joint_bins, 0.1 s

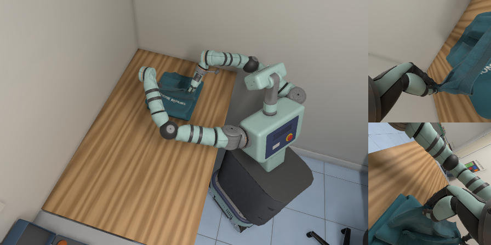R joints 127 12 -55 61 133 -90 -16, 481 226 1003, 22 9 -97, -47 88 -2, 2, tips 12 33 103, 17 47 105, 3 47 104. L joints 94 83 -43 74 124 -83 -10, 678 388 1004, 28 12 -95, -70 70 -12, 0, tips 12 -32 106, 18 -43 106, 4 -36 104. Torso joints 89. Base. Camera -225 822 2061, 44 -35 -83, -56 -83 5

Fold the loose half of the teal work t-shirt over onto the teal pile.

128 127 129 127 129 127 127 0 128 128 128 128 128 128 128 128 128 127 129 128 129 129 128 127 0 128 128 128 128 128 128 128 128 128 128 128 128 127
